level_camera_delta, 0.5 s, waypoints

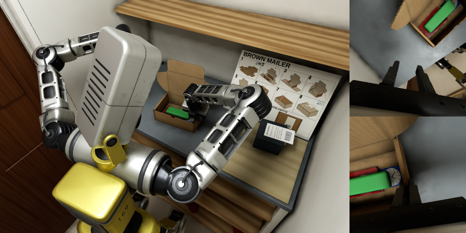R 67 779 709, 12 96 23, 89 0 -46, 9. L -201 600 838, 8 99 15, 5 15 -99, 40. Base. Camera 838, -4 73 68, 100 5 0

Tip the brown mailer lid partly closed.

R463505477500505500491 L598447514503546506500
